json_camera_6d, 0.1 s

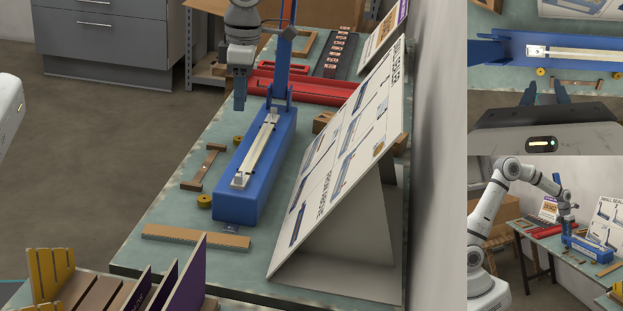R 13 -108 1230, -4 88 47, -11 47 -88, 36. Base. Camera 592, 4 -88 -47
{"arm": {"position": [0.013, -0.108, 1.230], "rotation": [0.993, 0.088, -0.079, -0.111, 0.467, -0.877], "gripper": 0.036}, "base": [0.000, 0.000, 0.000]}

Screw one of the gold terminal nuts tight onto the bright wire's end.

{"arm": {"position": [0.010, -0.090, 1.255], "rotation": [0.968, 0.152, -0.200, -0.248, 0.451, -0.858], "gripper": 0.036}, "base": [0.000, 0.000, 0.000]}
